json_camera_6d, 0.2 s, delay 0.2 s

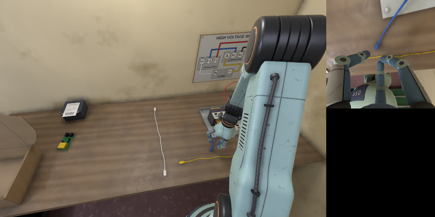R 279 181 764, -5 76 64, 85 37 -37, 19, tips 0 -36 147, 7 4 147, -7 4 147. Base. Head -33 45. Camera 742, 0 -70 -71
{"arm": {"position": [0.279, 0.181, 0.764], "rotation": [0.523, -0.528, 0.669, 0.851, 0.372, -0.372], "gripper": 0.019, "thumb": [0.000, -0.036, 0.147], "index": [0.007, 0.004, 0.147], "middle": [-0.007, 0.004, 0.147]}, "base": [0.000, 0.000, 0.000], "head": [-0.584, 0.789]}

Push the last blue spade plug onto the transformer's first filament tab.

{"arm": {"position": [0.279, 0.193, 0.778], "rotation": [0.522, -0.530, 0.668, 0.851, 0.372, -0.370], "gripper": 0.018, "thumb": [0.000, -0.036, 0.147], "index": [0.007, 0.004, 0.146], "middle": [-0.006, 0.004, 0.146]}, "base": [0.000, 0.000, 0.000], "head": [-0.582, 0.789]}
